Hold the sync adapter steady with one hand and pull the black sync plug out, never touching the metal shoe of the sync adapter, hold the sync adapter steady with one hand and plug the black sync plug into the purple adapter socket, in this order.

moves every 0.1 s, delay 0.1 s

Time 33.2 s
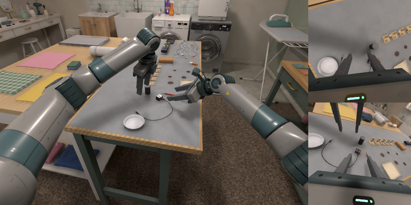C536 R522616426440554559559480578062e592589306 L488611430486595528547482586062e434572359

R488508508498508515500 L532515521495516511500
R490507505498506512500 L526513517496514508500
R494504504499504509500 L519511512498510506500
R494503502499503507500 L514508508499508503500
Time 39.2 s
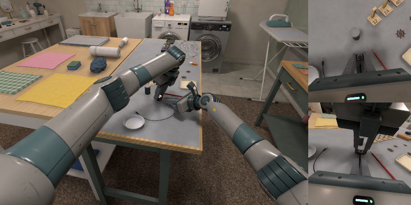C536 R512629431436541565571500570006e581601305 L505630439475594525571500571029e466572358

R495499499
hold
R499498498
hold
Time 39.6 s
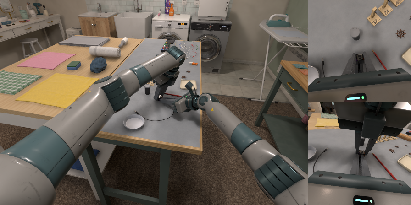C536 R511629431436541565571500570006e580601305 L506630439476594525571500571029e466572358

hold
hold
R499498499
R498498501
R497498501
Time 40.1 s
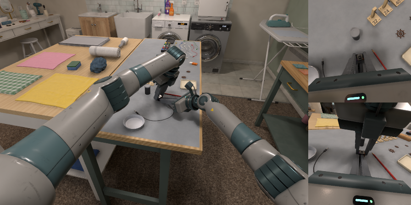C536 R511629431436541565571500570006e580601305 L505630439476594525571500571029e466572358

R497498501
R497498501 L501499497
R497498502
R496498502 L502498495
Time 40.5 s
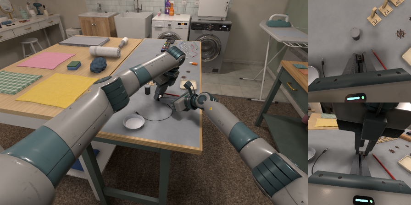C536 R510629432436541565571501570006e578600306 L505630439475594525571500571029e466572358

R496498502 L503499494
R495498503 L505499493
R495498503
L506499493
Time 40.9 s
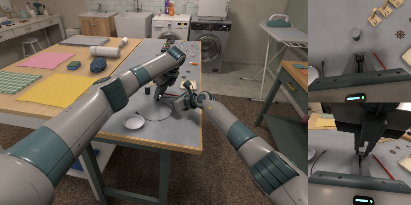C536 R509629433435541564571501571006e576599307 L505630439475593526570499571029e465572358

hold
R498497501 L504499494
R499497499 L503499495
R501497498 L502499497
R502497497 L501499497
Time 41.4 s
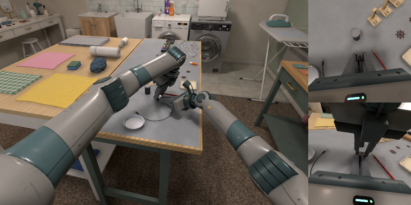C536 R509629433436541564571501571006e576599307 L505630439475593526570500571029e465572358

R502497496 L500499498
hold
hold
R501498497 L499499499
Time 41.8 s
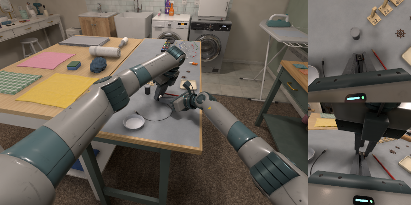C536 R509629433436541565571500570006e576600307 L506630439476594524571500571029e466572358

hold
hold
R501498497500500500516 L499499499500500500521
hold
hold
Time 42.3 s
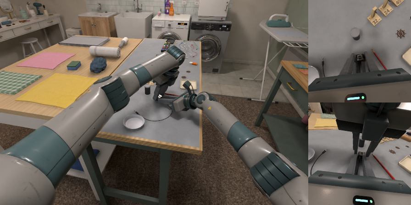C536 R509629433436541565571500570022e577600307 L505630439476594524571500571050e466572358

L501498498
R502497497 L500496498
R503493495 L499492499
R506488493 L498486499
R508483490 L497480500
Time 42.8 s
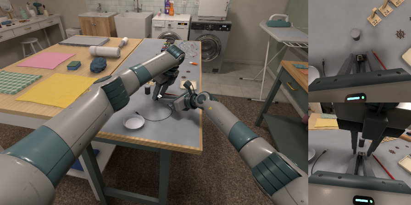C536 R509628432436541565571500570022e578600306 L505629439476594524571500571050e466571358

R512477487500500500522 L496474499501500500512
R514472484 L494468499
R517468482500500500520 L492464497
R519465480 L490462496
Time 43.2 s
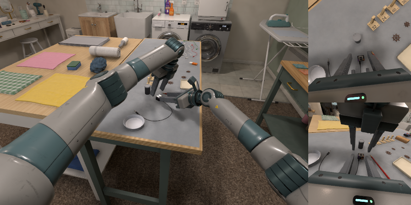C536 R513621428436541565571500570058e585599305 L503621440476594525571500571062e464568359

R520464478 L489461494
R521464477500499501500 L488462492
R519467479 L489466492
R515475483e517498493 L490474493e494485501
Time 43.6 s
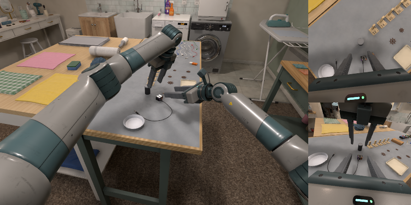C536 R520609421436541565572501570062e598596302 L500608438476594525571499571062e459562360

R509484489e509499496 L494484495
R504492494
hold
hold
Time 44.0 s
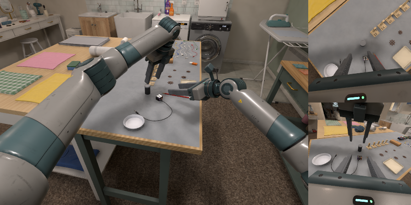C536 R523604418435540565571501570062e603594299 L498603437476594525571500571062e456559361

hold
hold
hold
hold
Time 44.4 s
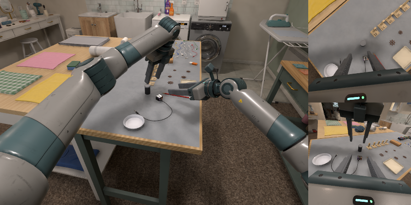C536 R523604418435540565571501570062e603594299 L498603437476594525571500571062e456559361

hold
hold
hold
hold
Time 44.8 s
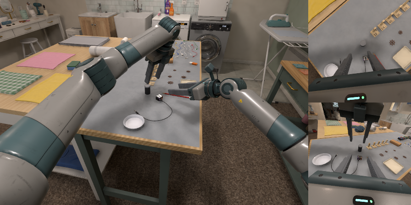C536 R523604418435540565571501570062e603594299 L498603437476594525571500571062e456559361

done
